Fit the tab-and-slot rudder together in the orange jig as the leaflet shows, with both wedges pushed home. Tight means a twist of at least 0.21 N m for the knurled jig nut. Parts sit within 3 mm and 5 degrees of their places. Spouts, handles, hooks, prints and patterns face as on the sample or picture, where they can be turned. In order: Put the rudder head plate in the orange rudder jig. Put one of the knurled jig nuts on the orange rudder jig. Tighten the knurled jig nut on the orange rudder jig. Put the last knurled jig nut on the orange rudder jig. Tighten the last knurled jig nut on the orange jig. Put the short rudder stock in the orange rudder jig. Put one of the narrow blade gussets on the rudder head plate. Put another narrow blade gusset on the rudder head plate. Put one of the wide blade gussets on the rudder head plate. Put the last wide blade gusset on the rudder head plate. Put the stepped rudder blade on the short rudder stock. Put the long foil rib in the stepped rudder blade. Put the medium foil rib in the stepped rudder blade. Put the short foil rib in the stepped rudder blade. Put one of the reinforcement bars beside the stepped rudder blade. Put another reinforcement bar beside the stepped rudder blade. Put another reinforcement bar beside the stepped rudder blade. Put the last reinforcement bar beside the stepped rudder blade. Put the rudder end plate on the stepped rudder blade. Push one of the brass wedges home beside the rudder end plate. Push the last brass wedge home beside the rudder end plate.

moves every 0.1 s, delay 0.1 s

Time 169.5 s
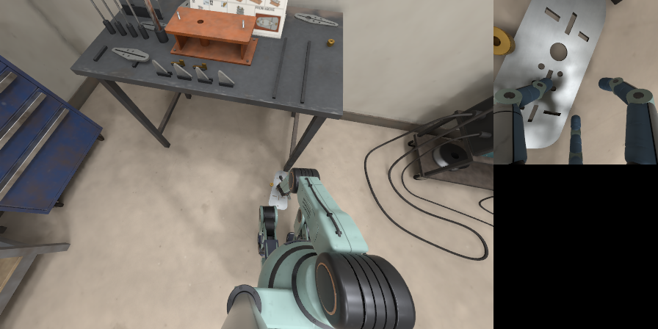C569 R574803316528594517594476478081t500452646i542524647m458524647e556658293

R500504501
R500504500
R500503500
R500499500
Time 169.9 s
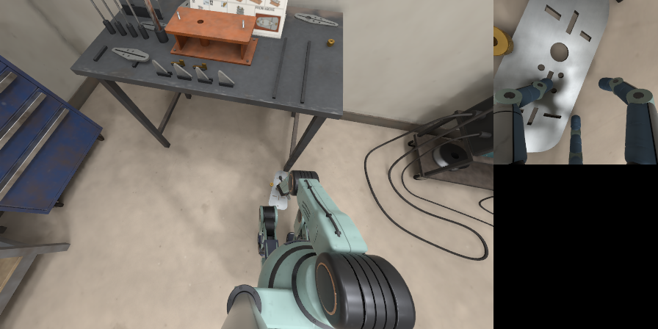C569 R574805316528594517594476478080t500453646i542524647m458524647e556660291

Rt500498501
Rt500498501
hold
hold
hold
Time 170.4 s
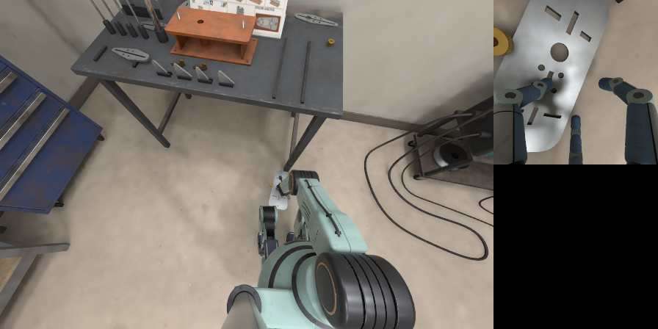C569 R574805316528594517595476478080t500452647i542524647m458524647e556659291

R503500498t500498500
R505500497
R506500497500500500500
R507501496
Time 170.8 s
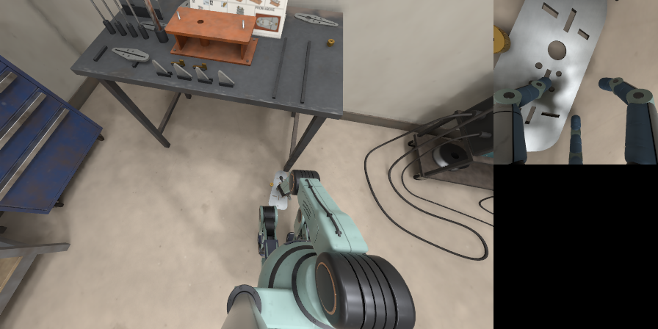C569 R575805315528595517595476478082t500449647i542524647m458524647e557659291

R508501496
R509501495t500503500
R509501495t500506500
R509501494t500510500
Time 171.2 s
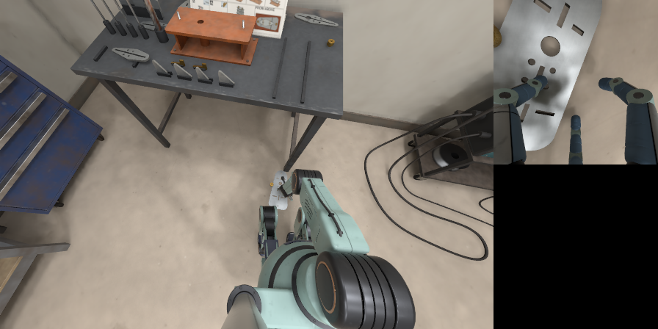C569 R578804315527595518595478478087t500442646i542524647m458524647e559659292

R508501494t500514500
R508501494t500516500
Rt500519500
Rt500521500
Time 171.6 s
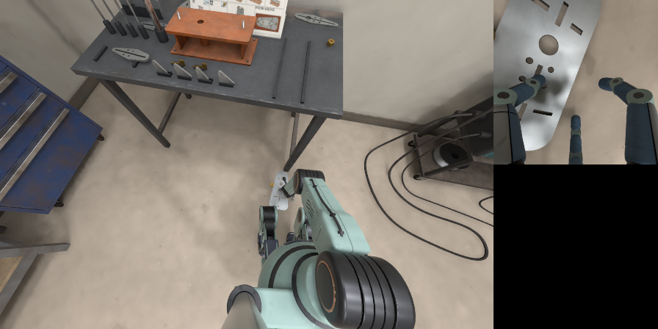C569 R580804314526595518595478477088t500441646i542524647m458524647e561658292

R504501497499499498500t500522499
Rt500523499
Rt500523498
Rt500522498
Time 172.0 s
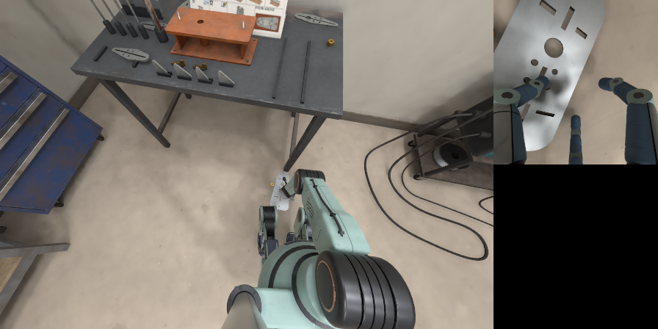C569 R580804314526595518595478478084t500447647i542524647m458524647e562658292

Rt500521497
hold
hold
R499500499t500516497
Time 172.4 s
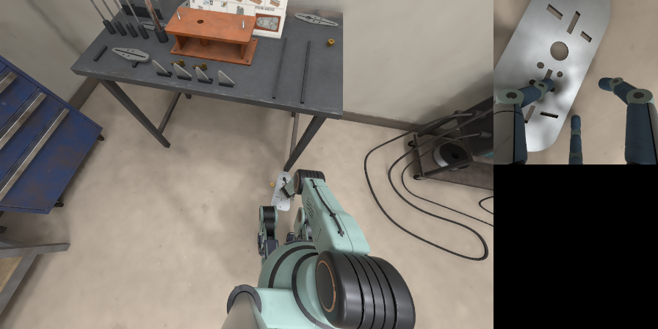C569 R580805313526595518595478478079t500454647i542524647m458524647e562659291

R496500500t500514497
R495500501t500510497
R496499501t500505498
R498500501500500500500t500490502
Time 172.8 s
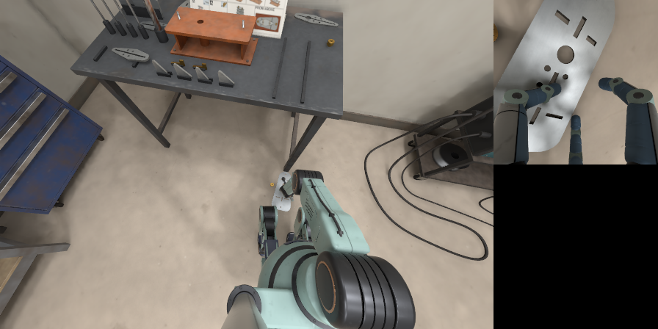C569 R579805314527595517595477478070t500467644i542524647m458524647e560659291

R499500500t500486503
Rt500487502
hold
Rt500492501
R499499501t500491501
